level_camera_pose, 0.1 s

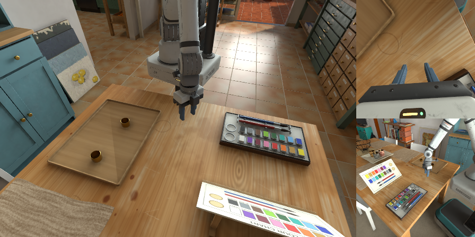R 44 505 544, 1 100 -1, 80 0 60, 46. Camera 574, 1 70 72, 100 -1 0
R511626386501600499580500560046

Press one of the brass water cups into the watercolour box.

R497626386500600500585500552046
